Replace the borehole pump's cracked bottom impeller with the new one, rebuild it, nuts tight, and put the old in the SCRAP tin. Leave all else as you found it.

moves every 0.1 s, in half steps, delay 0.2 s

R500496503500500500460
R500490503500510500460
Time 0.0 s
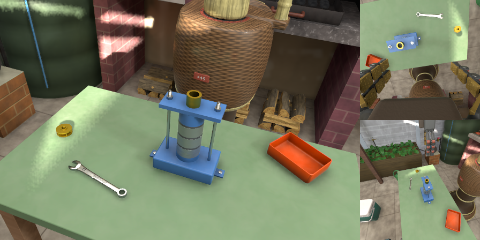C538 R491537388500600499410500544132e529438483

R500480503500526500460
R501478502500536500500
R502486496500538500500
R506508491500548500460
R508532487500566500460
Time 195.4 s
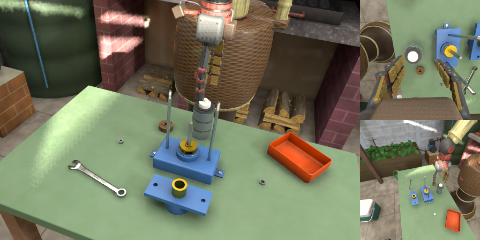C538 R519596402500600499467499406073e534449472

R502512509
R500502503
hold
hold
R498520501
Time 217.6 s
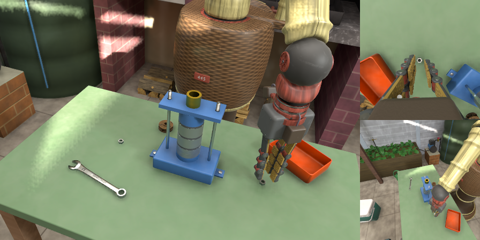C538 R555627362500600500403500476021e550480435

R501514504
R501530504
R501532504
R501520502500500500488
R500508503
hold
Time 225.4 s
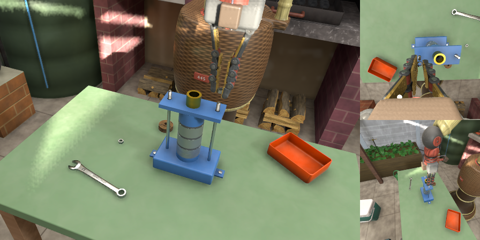C538 R522576371500600500405500532012e535452461

R500506503
R500506503
R500508503
R498508504
R498508504
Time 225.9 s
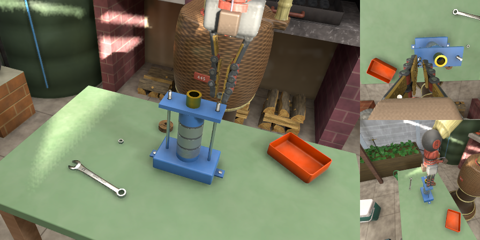C538 R522579370500600500405500532012e535453460

R500506503
R500506503
R500506503
R500508503
R500508503
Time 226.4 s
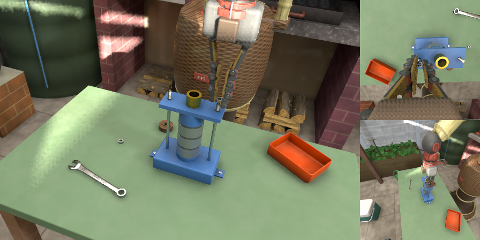C538 R522582370500600500405500532012e535454459

R498508504
R498506504
R500506503
R500506503
R500506503
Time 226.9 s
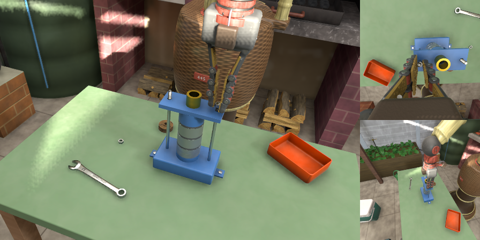C538 R522585370500600500405500532012e535455457

R500496503
hold
hold
hold
hold
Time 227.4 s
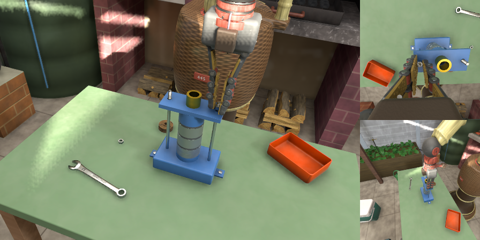C538 R522586370500600500405500532012e535456457

hold
R500496503500500500510
R500496503500500500506
hold
hold
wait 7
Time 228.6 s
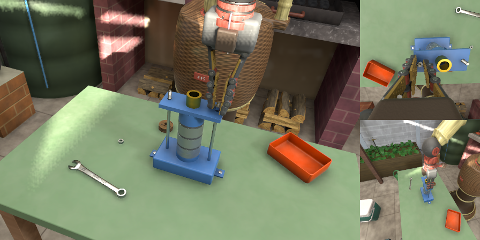C538 R522586370500600500405500532018e535456457

R503500508
R512502516
R512502526
R504500532
R494498522
R486496501
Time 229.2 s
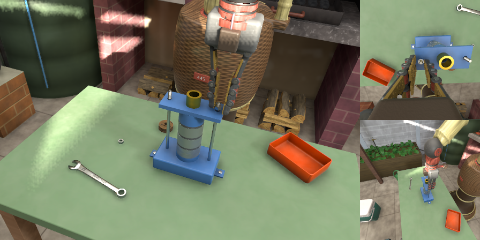C538 R524587373500600500405500532018e536455458

R482498476
R479498458
R479498458
R488496467
R498496484
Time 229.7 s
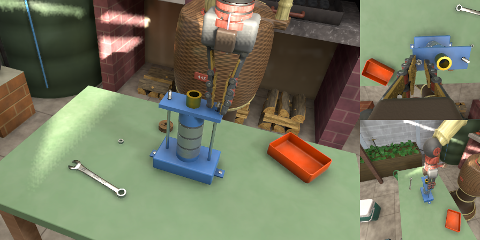C538 R522587371500600500405500532018e534456456

R513494508
R523496531
R521496542
R513496545
R504496539
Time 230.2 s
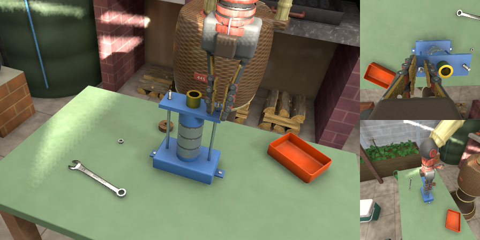C538 R522587368500600500405500532019e535457455

R494496522
R484498499
R481498474
R480498460
R479498458
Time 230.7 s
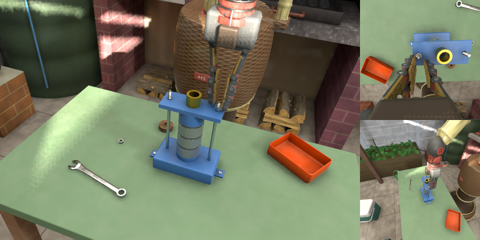C538 R524587375500600500405500532018e535454459

R488496467
R498496487
R513496508
R521496529
R522494541
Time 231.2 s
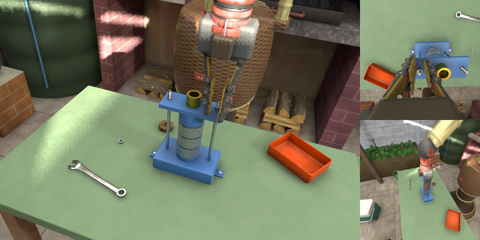C538 R521587366500600500405500532018e534458453

R513494545
R504494539
R494496522
R484498499
R481500474
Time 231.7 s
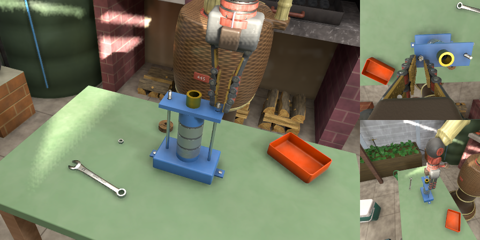C538 R524586375500600499405500532018e536454460

R478498459
R480498460
R486498468
R499496486
R513496508
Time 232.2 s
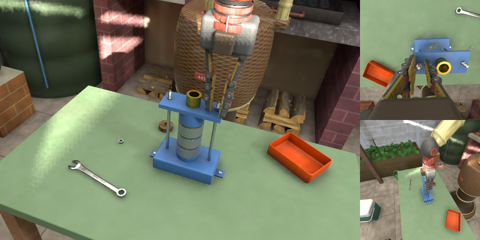C538 R521587368501600500405501532019e534457455

R523496528
R522496541
R513494545
R502494540
R494496522
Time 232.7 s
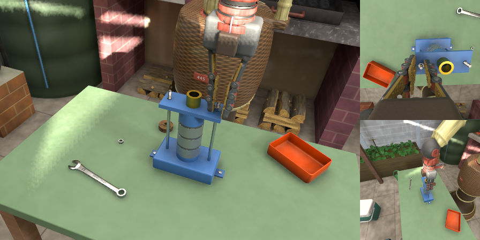C538 R523587370500600500405500532019e535456457

R486498498
R482500476
R479498461
R479498458
R488496467
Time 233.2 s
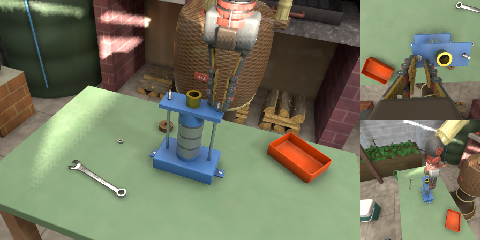C538 R523587374500600500405500532019e535455458

R498496484
R513496508
R521496529
R521494542
R513494538
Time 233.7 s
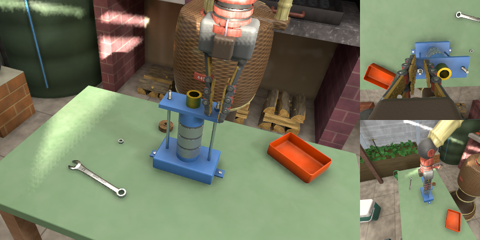C538 R521587367500600500405500532018e534458454

R501494522
hold
R494498502
hold
hold
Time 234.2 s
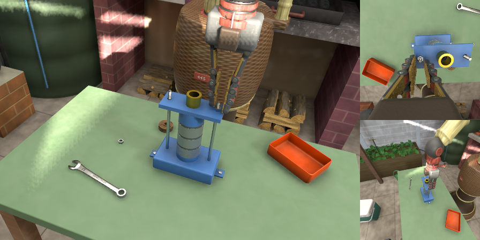C538 R524587373500600500405500532018e535455458

hold
hold
R501496514
R499498523
R494496512
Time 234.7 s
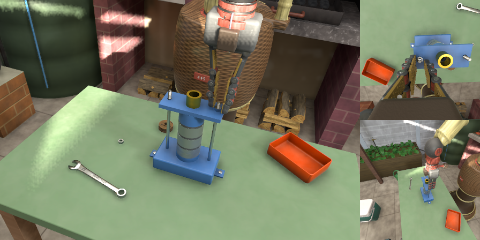C538 R524587373500600500405500532018e535455458

R487496489
R482496469
R477496455
R482498459
R490498470
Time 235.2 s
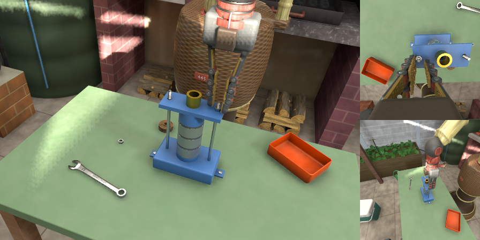C538 R523587373500600500405500532019e534456457

R504496495
R517494513
R518496521
R511496519
R501496514
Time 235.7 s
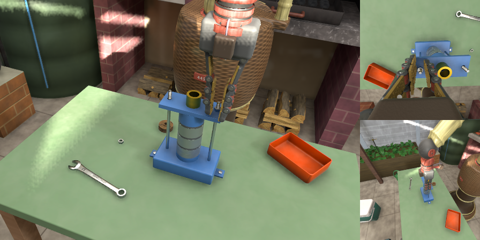C538 R522587367500600500405500532018e534457454

R494496509
hold
hold
hold
hold
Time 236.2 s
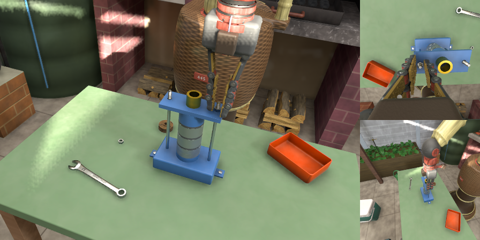C538 R523587370500600500405500532018e535456456

R505496526
R508496544
R501496529
R491496502
R488498491
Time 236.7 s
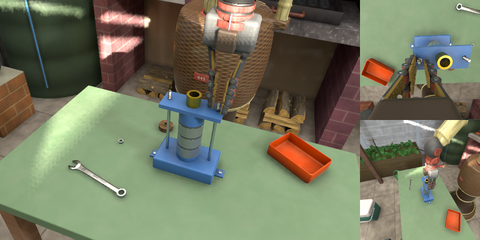C538 R523587374500600500405500532018e535454459

R491498492
R498498497
R503496500
R504496502
hold
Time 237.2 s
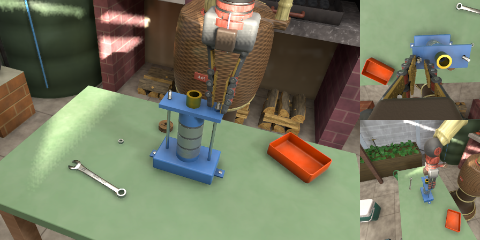C538 R523587373501600500405501532018e535455458

hold
hold
R500476503
R498456504500500500503
R496446511
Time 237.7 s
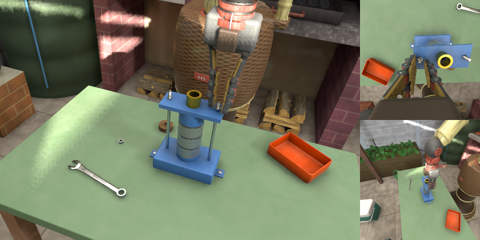C538 R523587373500600500405500532018e535455458

R491456524500498500500
R476478548500494500500
R458502568500492500500
R443526577500492500500
R435540573500492500500
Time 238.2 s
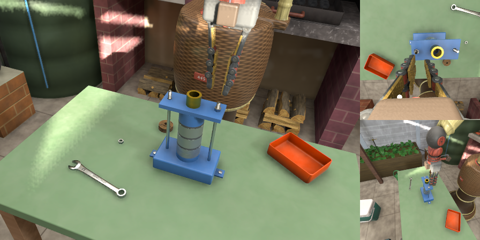C538 R521577378500600500405500530021e535450466

R427552563502492499500
R425556550501492502500
R421562538501490502500
R419562528501490502500
R416564517500490500500
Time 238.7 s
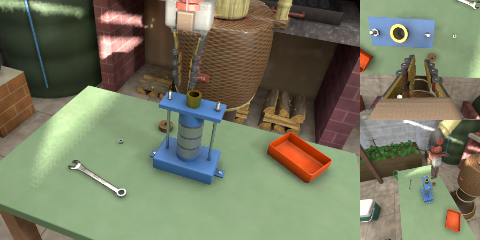C538 R503589395500600500403501523021e528450471

R416566507498492501500
R416568497500492503500
R419568488500490503500
R426568480500490503500
R433566477498492501500
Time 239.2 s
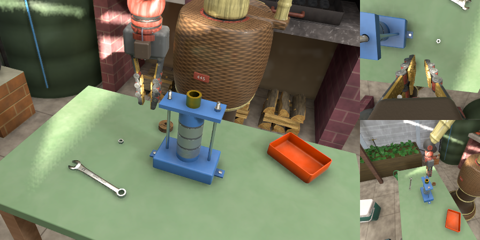C538 R481607398501600500401501515021e514460462

R450558480498494501500
R469548485498494501500
R487530492
R498514497
hold
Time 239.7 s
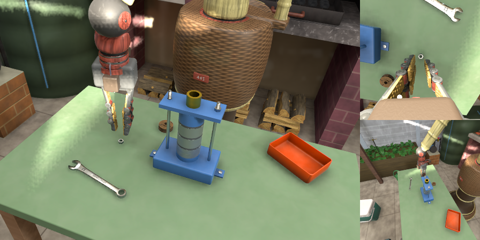C538 R466625393501600500400501507021e502475452

hold
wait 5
R501496502
hold
hold
R500498500
